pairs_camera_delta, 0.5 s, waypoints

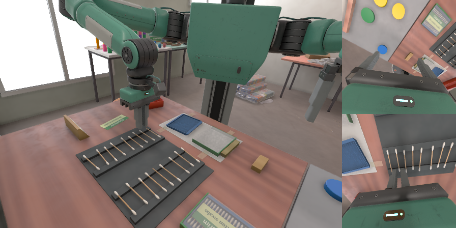R -91 28 562, -6 87 49, -65 34 -68, 11. L 301 13 300, -6 87 49, -94 -22 28, 110. Camera 351, 6 -87 -49

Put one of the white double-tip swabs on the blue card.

R: position x=+0 y=+21 z=+10 rotation rx=-0.4 ry=+0.8 rz=+0.8 | L: position x=+0 y=-2 z=+1 rotation rx=-0.1 ry=+0.0 rz=+0.0
